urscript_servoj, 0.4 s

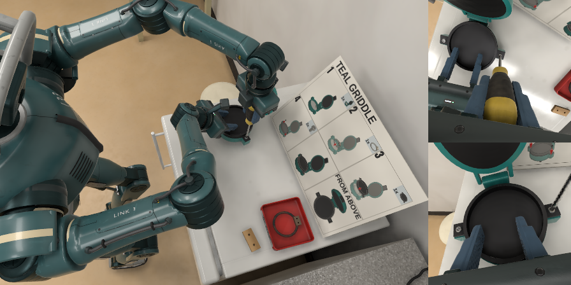R joints 101 0 -120 95 -135 58 -77, 519 97 909, 69 21 -69, 29 -96 0, 45. L joints 104 8 -95 59 -76 94 -110, 553 31 1044, 0 -1 -100, 33 -94 1, 29. Torso joints 376. Base. Camera 328 -354 1743, 14 41 -90, 97 -23 4
servoj([1.7601, -0.0085, -2.0875, 1.6566, -2.3549, 1.0102, -1.3489]) # right
rq_move(150) # right
servoj([1.8159, 0.1422, -1.6642, 1.0350, -1.3268, 1.6346, -1.9154]) # left
rq_move(188) # left
set_torso([0.376])
set_base([0.000, 0.000, 0.0000])

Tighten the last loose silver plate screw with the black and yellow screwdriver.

servoj([1.7473, -0.0115, -2.0953, 1.6414, -2.3380, 0.9961, -1.3620]) # right
servoj([1.8330, 0.1311, -1.6542, 1.0063, -1.3186, 1.6577, -1.9289]) # left
rq_move(254) # left
